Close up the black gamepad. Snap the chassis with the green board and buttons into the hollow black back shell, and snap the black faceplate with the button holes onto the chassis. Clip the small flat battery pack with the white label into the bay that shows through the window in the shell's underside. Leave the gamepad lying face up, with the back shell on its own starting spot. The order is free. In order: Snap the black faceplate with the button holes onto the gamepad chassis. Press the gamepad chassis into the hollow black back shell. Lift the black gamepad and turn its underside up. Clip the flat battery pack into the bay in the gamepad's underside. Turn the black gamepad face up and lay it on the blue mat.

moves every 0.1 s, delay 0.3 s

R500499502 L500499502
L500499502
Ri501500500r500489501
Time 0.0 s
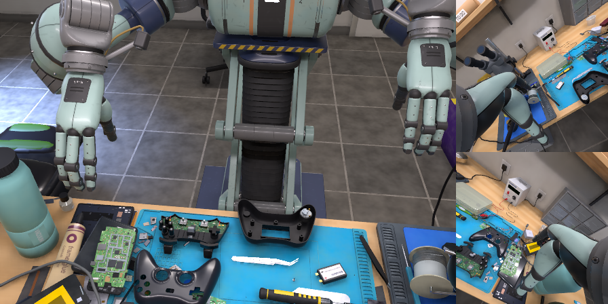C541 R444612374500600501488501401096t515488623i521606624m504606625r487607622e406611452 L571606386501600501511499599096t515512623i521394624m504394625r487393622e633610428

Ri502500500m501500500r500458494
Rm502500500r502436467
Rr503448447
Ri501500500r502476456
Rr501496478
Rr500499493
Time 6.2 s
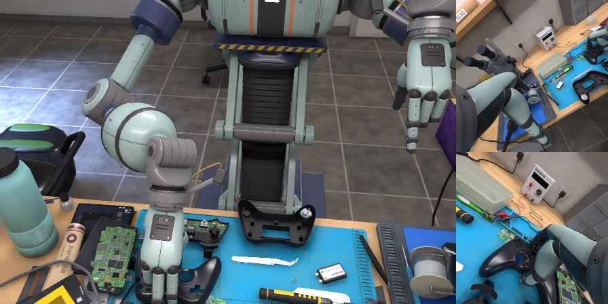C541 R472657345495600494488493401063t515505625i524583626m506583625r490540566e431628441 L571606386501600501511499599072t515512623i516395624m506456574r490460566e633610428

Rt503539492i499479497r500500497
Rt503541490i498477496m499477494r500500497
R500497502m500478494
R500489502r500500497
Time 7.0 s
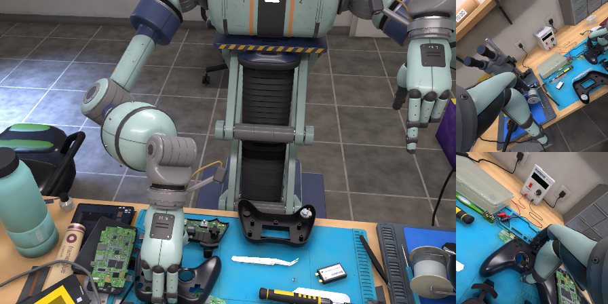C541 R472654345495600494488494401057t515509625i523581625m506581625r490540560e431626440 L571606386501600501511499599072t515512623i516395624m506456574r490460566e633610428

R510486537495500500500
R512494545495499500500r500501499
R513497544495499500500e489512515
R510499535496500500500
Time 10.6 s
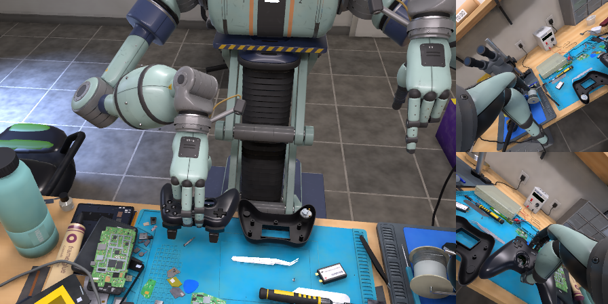C541 R483642374495599485491484402057t514509625i524581625m507581625r490543556e424631448 L571606386501600501511499599072t515512623i516395624m506456574r490460566e633610428

R536497496501500499500
R524497499501500499500
R511497500t504541490
Re501497498
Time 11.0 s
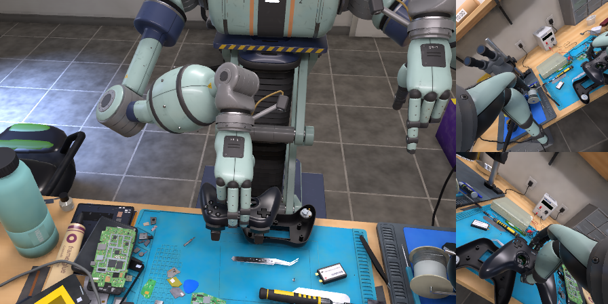C541 R505640370497599489492488401057t514509625i525581625m507581625r490543556e444630436 L571606386501600501511499599072t515512623i516395624m506456574r490460566e633610428

R500499501
hold
hold
hold
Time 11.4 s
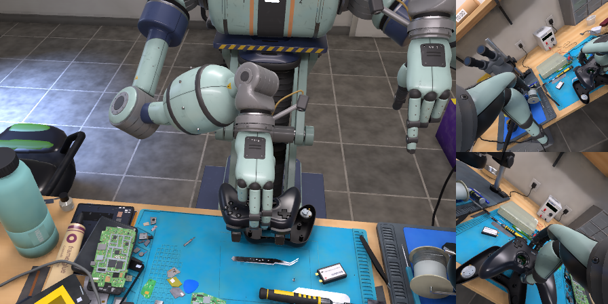C541 R509639370498599489492489401057t515509625i525581625m507581625r490543556e447629435 L571606386501600501511499599072t515512623i516395624m506456574r490460566e633610428

R510504505e503497497
R519509508500501500500e507494495
R521511509500502500500t505541490i497478496e511498496
R518511508
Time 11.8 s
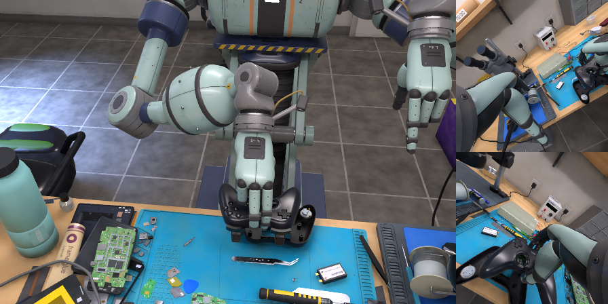C541 R510640370498599489491489401057t515509625i525581625m507581625r490543556e446629435 L571606386501600501511499599072t515512623i516395624m506456574r490460566e633610428

R511513506
R504511503
R500510501
R500509500
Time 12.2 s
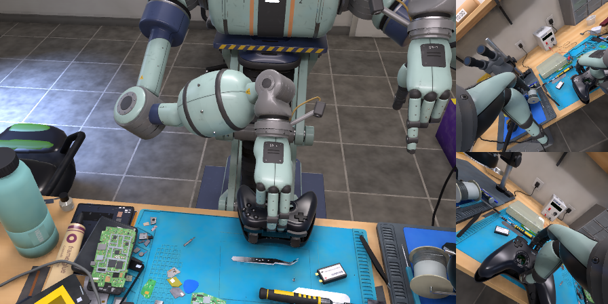C541 R518645373498599489490489401057t517509625i523581625m506581625r490543556e450629434 L571606386501600501511499599072t515512623i516395624m506456574r490460566e633610428

R500507500
R500505501
R500505501t502542490
R500505501
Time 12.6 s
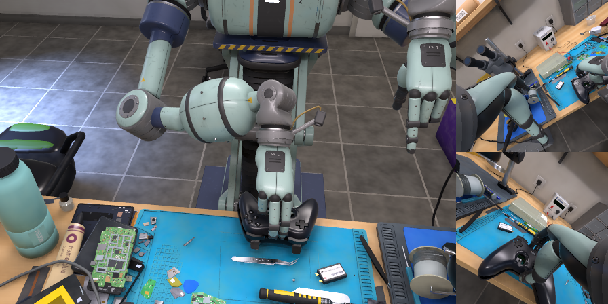C541 R518650373498599489490489401057t517509625i523581625m506581625r490543556e451631435 L571606386501600501511499599072t515512623i516395624m506456574r490460566e633610428

R500505501
R500508501
R500508501
hold
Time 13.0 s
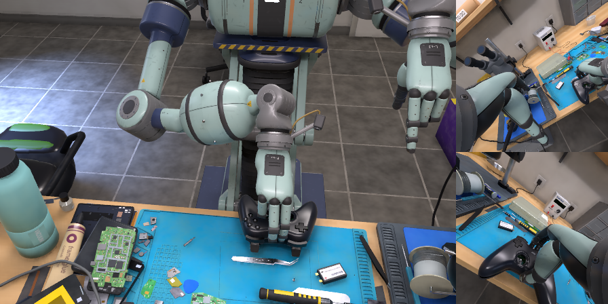C541 R518652373498599489490489401057t516509625i523581625m506581625r490543556e451632436 L571605386501600501511499599072t515512623i516395624m506456574r490460566e633610428

R500504501
R500500502
R500497502t502542490i499478496
R500492502
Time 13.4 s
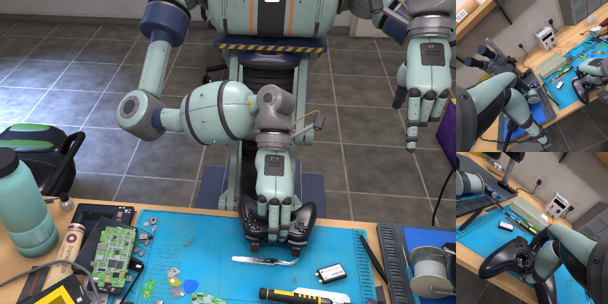C541 R518652373498599489490489401058t516509625i523581625m506581625r490543556e451633436 L571605386501600501511499599072t515512623i516395624m506456574r490460566e633610428

R500486502
R501482502
R501482501
R500484501
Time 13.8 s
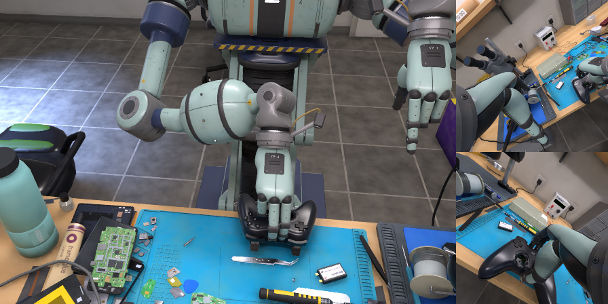C541 R518649373498599489490489401057t516509625i524581625m506581625r490543556e451631435 L571606386501600501511499599072t515512623i516395624m506456574r490460566e633610428

R500490502
Re500495497
hold
hold
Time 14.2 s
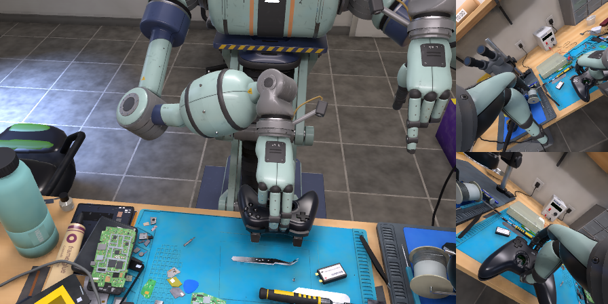C541 R518644373498599489490489401057t516509625i524581625m506581625r490543556e452629434 L571606386501600501511499599072t515512623i516395624m506456574r490460566e633610428

hold
R500505501500501500500
R499511501
R499512502500501500500
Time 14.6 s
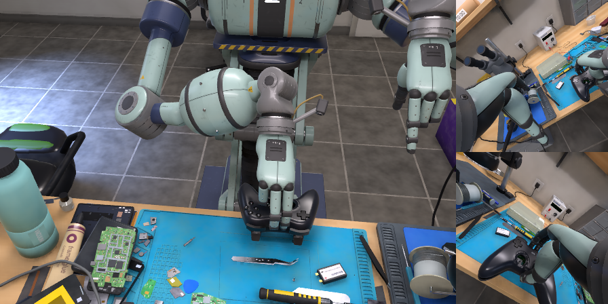C541 R518643373498599489490489401057t516509625i524581625m506581625r490543556e451628433 L571606386501600501511499599072t515512623i516395624m506456574r490460566e633610428

R499510502
R500508501500501500500
R500506501
R501505501
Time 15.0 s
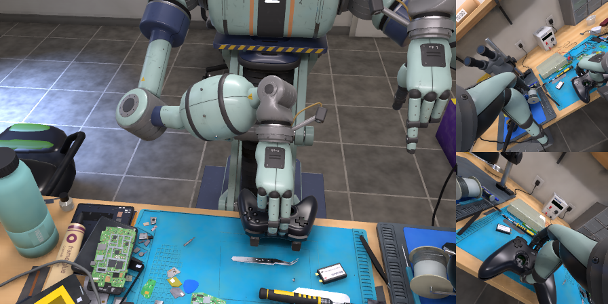C541 R518649373497599489488489401057t516509625i524581625m506581625r490543556e451631435 L571606386501600501511499599072t515512623i516395624m506456574r490460566e633610428

R500504501
R500502501500499500500
R500501501500498500500
R500501501500497500500
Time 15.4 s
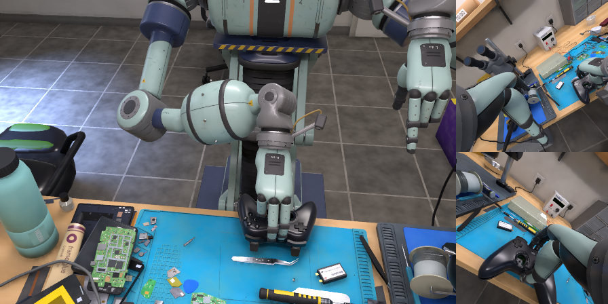C541 R518652373498599489488489401057t515509625i524581625m506581625r490543556e451632436 L571606386501600501511499599072t515512623i516395624m506456574r490460566e633610428

R500502501500497500500
hold
hold
hold
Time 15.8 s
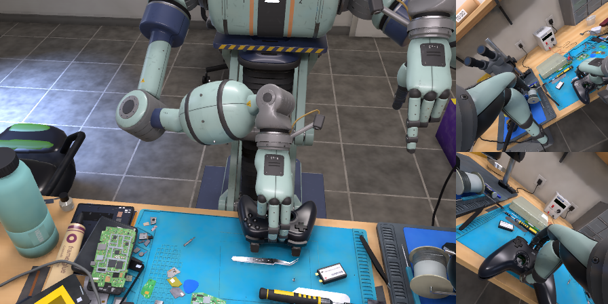C541 R518652373498599489491489401057t516508625i524581625m506581625r490543556e450632436 L571605386501600501511499599072t515512623i516395624m506456574r490460566e633610428

hold
hold
R500504501500499501500
R500505501500498501500
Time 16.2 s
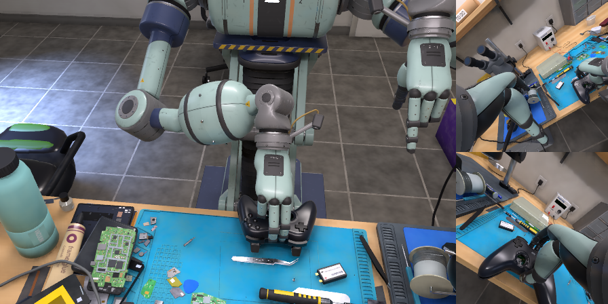C541 R518652373498599489491489401057t516509625i524581625m506581625r490543556e450632436 L571606386501600501511499599072t515512623i516395624m506456574r490460566e633610428

R500507501500497500500
R500508501
R500508501501498501500t500542490m500480495
hold
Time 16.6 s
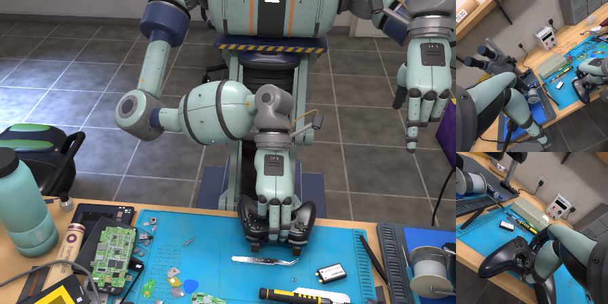C541 R518652373498599489493489401057t516509625i524581625m506580625r490543556e450632436 L571605386501600501511499599072t515512623i516395624m506456574r490460566e633610428

hold
R500508501
hold
hold
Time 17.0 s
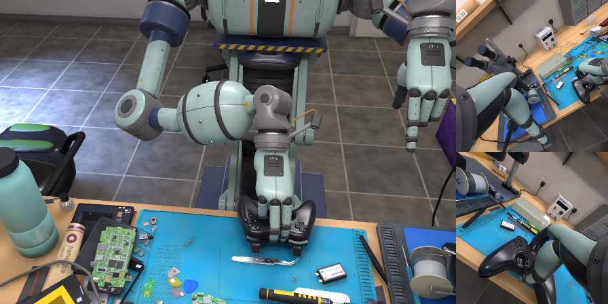C541 R518652373498599489495489401057t517508625i524581625m506580625r490543556e449632436 L571605386501600501511499599072t515512623i516395624m506456574r490460566e633610428

hold
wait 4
R500501501 L499501499t500499500i500501500e498499499
R500494501500500500500 L498502498500499500500t500496501i500504501e501497500
R499488501 L498502497500499501500t500492501i500507501e501497500
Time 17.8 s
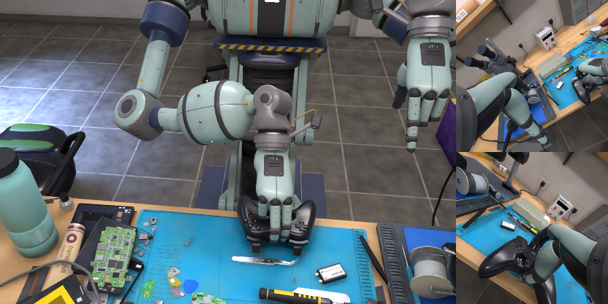C541 R518652373498599489495489401058t516508625i524581625m507580625r490543556e449632436 L571605386501600501511499599072t515512623i516395624m506456574r490460566e633610428

R498482502500500498500 L498502498500499501500t500490501i500509501e501497500
R496480503501498493500 L497502498499498501500t500489501i500511501e500498499
R494479502501497487500 L496502497499498501500t499489500i499511500e500498499
R490480501502497484500 L495504495500498502500t499489500i499511500e497499498
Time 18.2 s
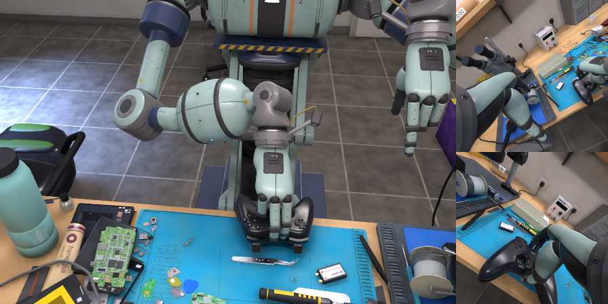C541 R518649372499599490494490401057t513509624i524581625m507581625r490543556e449631436 L570607384500600501510499599063t515506624i516400625m506456574r490460566e634609429

R489478501502496482500 L495504494500497502500t500489500i500511500e498499498
R489479502502496481500 L495505494500497501500t500489500i500511500e498499497
R489479502502496481500t505542490 L495505494499497502500t500490500i500506500e496500497
R490479502503496482500 L494506493499497502500t500497500i500505500e496501497
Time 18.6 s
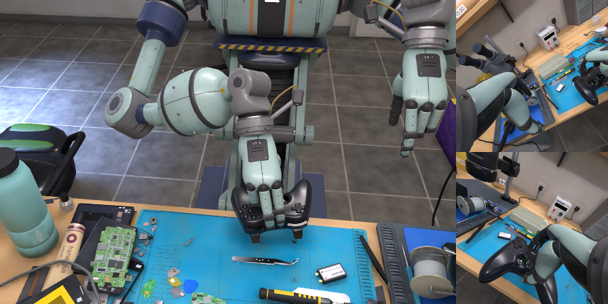C541 R515640373522597493498494400057t513509624i525580625m507581625r490543556e442632439 L568609382498600501506500600040t515491624i515416625m506456574r490460566e635606429

R490479501503496482500 L494507493500497502500t500498500i500504500e494501496
R490480501502496481500t507542490 L494507492499497502500t500498500e494503496
R490480502502496481500 L493506492499497502500i500504499
R489480502503496481500 L493506493500497502500t501486498i501514498m500500498r500499498
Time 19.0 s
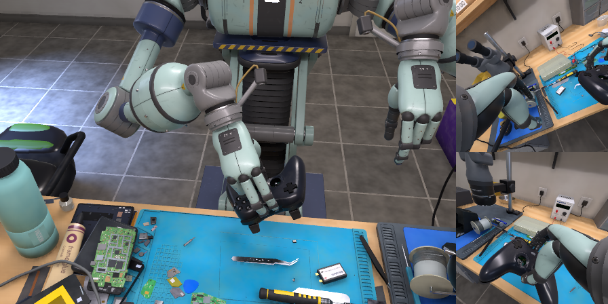C541 R512630373548588499502498400057t513509624i525580625m507581625r490543556e435635443 L565612378496600500502500600029t515484625i515424625m506456574r490460566e634605428

R490480502503496482500 L493506493500496502500t501499500i499500500m501500500r500499500
R491480502503496482500 L493507492499496502500t500501500i499497501m500500501r500500501
R491480501502496481500 L494507492499497502500r500501501
R491481501502496481500 L493507493499497502500i500497500
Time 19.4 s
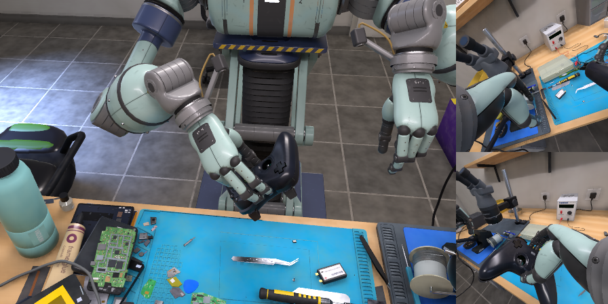C541 R509623374568573505507500400057t515509625i524581625m507581625r490543556e432637447 L563615374493600499497500600017t515476624i516432624m506457573r490459565e633606427

R491482502503496482500 L493507493499497502500
R491481501503496482500 L494507493500496502500
R492481501503496481500 L494507493500496502500
R493482501502496481500 L493508493499497502500
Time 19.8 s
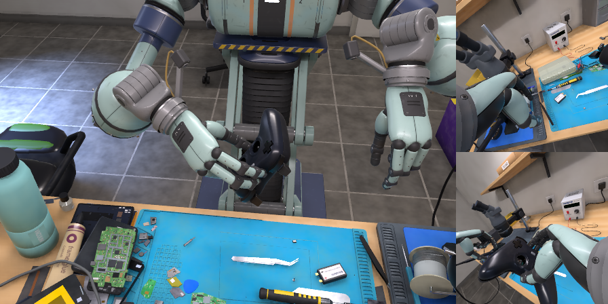C541 R505613374587548513514501401057t515509625i524581625m507581625r490543556e431642451 L559619370490600498492501600025t515481624i515426625m506457575r490460566e629609426

R493483500503496482500 L494508493499496502500
R494485500506495484500t506542490 L494508493499496502500
R496488499509493485500 L493508493499497502500
R497490499510491486500 L494508493500497502500
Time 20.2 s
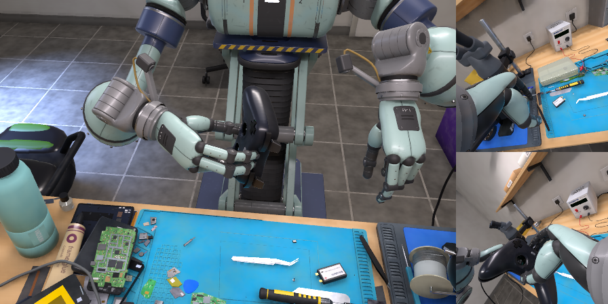C541 R502605374595525519520500402057t515509625i524581625m507581625r490543556e433644453 L557622366488599497487501599025t515481624i515425625m506457575r490460566e627611425

R498491500510491487500 L494508494500497502500
R498491500511491488500 L494509494
R498491500511491487500 L494509495499498501500
R498491500511491487500 L494509495
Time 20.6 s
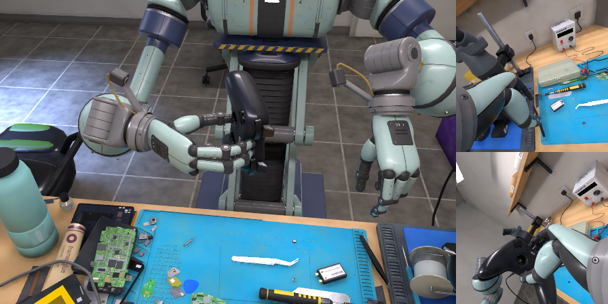C541 R500599373594497533533509406057t516508625i524581625m507581625r490543556e439645450 L553626362485599496481501598025t515481624i515425625m506457575r490460566e623614423

R498491500511491487500e507491489 L494509495500498501500
R498490499510491487500e502489490 L494509495500498501500
R498491499510491488500e505491490 L494510495499498501500
R499492500511491488500e505492490 L494511495499498501500
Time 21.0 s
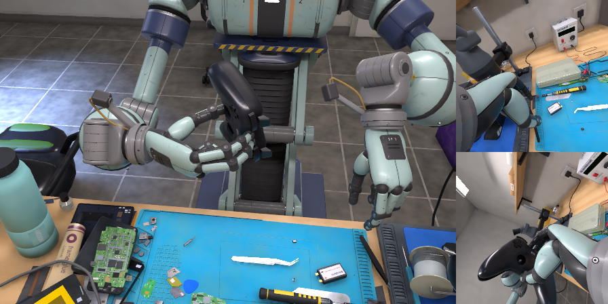C541 R499595373588476542546515413057t516508625i524581625m507581625r490543556e443645448 L551630360484599495479501598025t515481624i515425625m506457575r490460566e621616423

R499491501511491487500e506493491 L495510496
R499490500511491487500e510494491 L495510496500498501500
R499491500511491487500 L495510496500498502500
R499491501511491488500 L495510496500498502500
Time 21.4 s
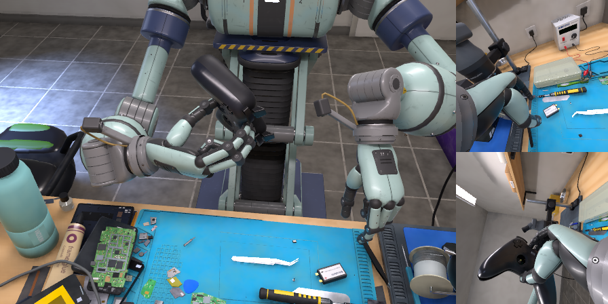C541 R497590372572450548563519424057t516508625i524581625m507581625r490543556e443643446 L548636356483598494476502597025t515481624i515425625m506457575r490460566e618619423

R500491501510491488500 L495510496
R500490501510491487500 L495509497499499501500
R499490502511491487500 L496508497499498501500
R499490502511491487500 L496507498
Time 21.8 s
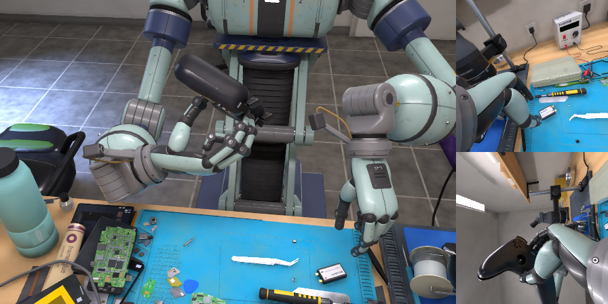C541 R496587372557433547574517435057t516508625i524581625m507581625r490543556e447643445 L546640354481598494473501596025t515481624i515425625m506457575r490460566e616621423

R500490501511491487500 L496506498500499501500
R500490501511491487500 L497505498500499501500
R500490502510491488500 L498505499
R500491502508492490500 L498504499499499500500
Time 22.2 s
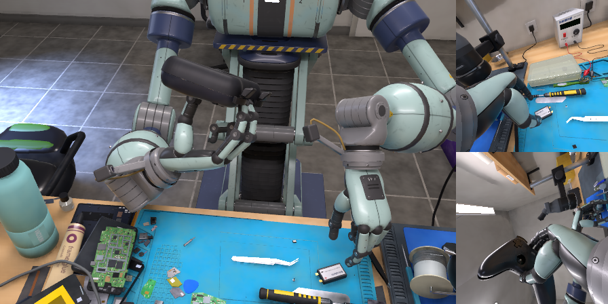C541 R495582371533414540586510450057t516508625i524581625m507581625r490543556e455646445 L544644352480598493471501596025t515481624i515425625m506457575r490460566e614623422

R499492502506494492500 L498503500
R499494502504497495500 L498502500500499500500
R500496502503498497500 L499501500
L500500501
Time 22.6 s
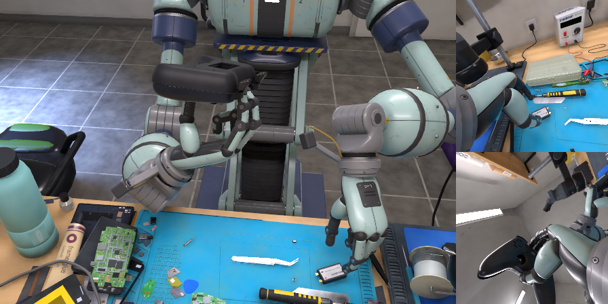C541 R494579370516407532592502461057t517508625i524581625m507580625r490543556e460648446 L543646351480598493470501595025t515481624i515425625m506457575r490460566e613624423

hold
hold
hold
hold
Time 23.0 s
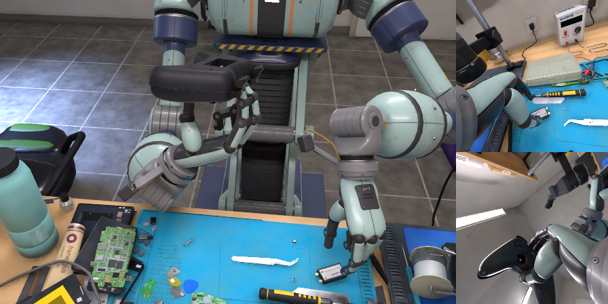C541 R494578370511405529593500463057t517508625i524581625m507580625r490543556e462649447 L543647351480598493469501595025t515481624i515425625m506457575r490460566e612624422

hold
L500498503
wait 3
Rt502542490m499480494 L501507501500499500500
L502515501500498500500
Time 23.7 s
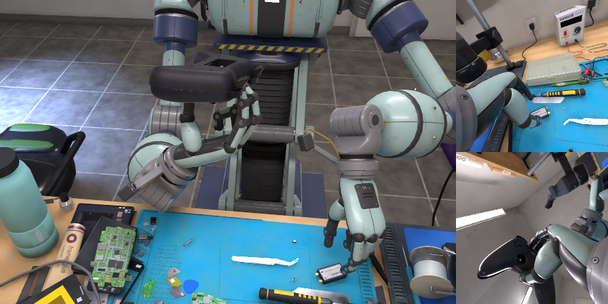C541 R494578370511405529593500463057t517508625i524581625m507580625r490543556e462649447 L543647351480598493469501595025t515481624i515425625m506457575r490460566e612624422

L501517501
L501513501499499500500e497504501
L501510502
L501508501
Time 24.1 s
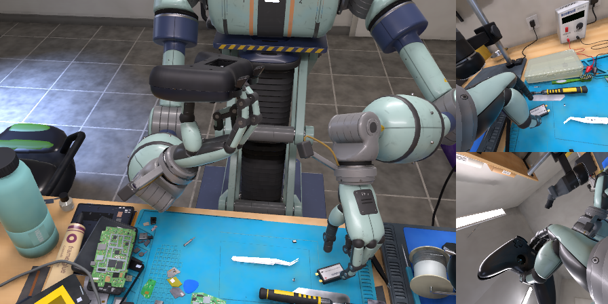C541 R494578370511405529593500463057t516508625i524581625m507581625r490543556e462649447 L543652351480598492468501595025t515481624i515425625m506457575r490460566e612627424

L500509501
L500508501
L500504502
hold
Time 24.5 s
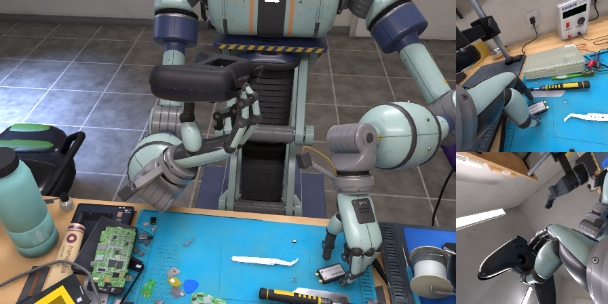C541 R494578370511405529593500463057t516508625i524581625m507581625r490543556e462649447 L543657351480598492467501594025t515481624i515425625m506457575r490460566e613628425

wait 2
Lt500496500i500503500
L500500502t500495500i500505500
hold
Lt500495500i500505500
